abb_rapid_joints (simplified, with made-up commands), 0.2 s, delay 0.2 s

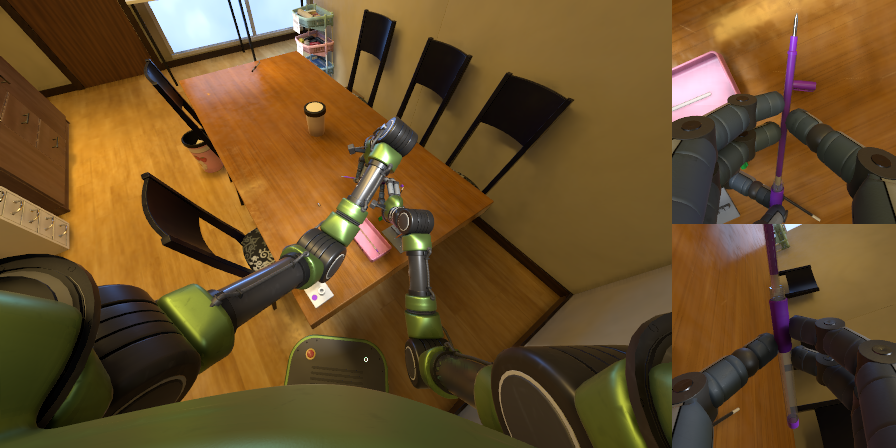R joints -6 2 112 16 -68 4, 672 -117 144, 98 20 -6, 11 -29 95, 5, tips 0 -12 145, 12 10 146, -12 10 146. L joints -32 45 76 -38 -93 -156, 661 -26 180, -1 30 -96, 99 16 4, 1, tips 0 10 145, 12 -8 147, -12 -8 147. Torso joints 519. Base. Camera 104 5 741, 54 5 -84, 9 -100 0
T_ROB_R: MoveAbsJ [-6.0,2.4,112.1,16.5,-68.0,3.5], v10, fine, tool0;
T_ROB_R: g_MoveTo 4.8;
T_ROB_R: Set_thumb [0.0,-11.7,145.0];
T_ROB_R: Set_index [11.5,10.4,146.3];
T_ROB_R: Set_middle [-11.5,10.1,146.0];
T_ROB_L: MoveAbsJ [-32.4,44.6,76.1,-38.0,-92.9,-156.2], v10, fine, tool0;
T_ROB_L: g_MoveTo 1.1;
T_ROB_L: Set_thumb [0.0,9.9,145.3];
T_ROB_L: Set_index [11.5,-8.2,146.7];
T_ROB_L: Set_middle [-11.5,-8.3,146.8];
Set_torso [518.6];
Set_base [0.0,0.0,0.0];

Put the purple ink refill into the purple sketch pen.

T_ROB_R: g_MoveTo 0.0;
T_ROB_R: Set_thumb [0.0,3.2,138.4];
T_ROB_R: Set_index [11.5,-2.2,141.3];
T_ROB_R: Set_middle [-11.5,-2.0,140.9];
T_ROB_L: MoveAbsJ [-34.2,47.0,70.2,-38.8,-91.1,-152.7], v150, fine, tool0;
T_ROB_L: g_MoveTo 0.0;
T_ROB_L: Set_thumb [0.0,5.0,143.1];
T_ROB_L: Set_index [11.5,-3.7,145.1];
T_ROB_L: Set_middle [-11.5,-3.7,144.9];
